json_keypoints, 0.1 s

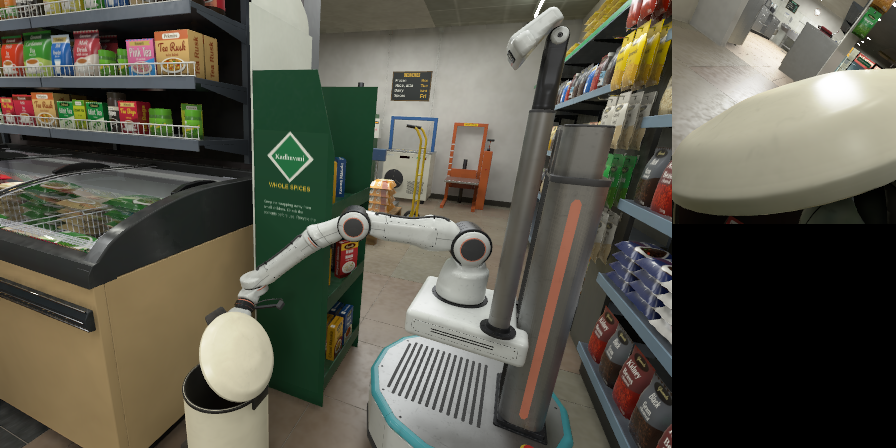R 637 435 349, -9 27 -96, -16 95 28, 58, tips 22 27 176, 34 106 178, 9 107 178, -14 57 94, -30 56 84. Camera -14 1073 1093, 43 -86 -28, -89 -46 5
{"arm": {"points": [648.3, 402.8, 464.0, 643.6, 397.7, 338.0, 631.2, 472.0, 359.8], "thumb": [21.5, 26.7, 176.4], "index": [34.0, 106.0, 177.7], "middle": [9.0, 106.9, 177.7], "ring": [-13.7, 57.2, 94.1], "little": [-30.0, 55.7, 84.5]}}

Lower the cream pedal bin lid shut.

{"arm": {"points": [654.3, 405.7, 489.2, 645.8, 397.9, 362.6, 635.8, 477.9, 386.2], "thumb": [21.6, 23.7, 176.4], "index": [34.0, 108.5, 177.6], "middle": [8.9, 109.5, 177.2], "ring": [-13.7, 57.3, 94.2], "little": [-29.7, 55.7, 84.6]}}
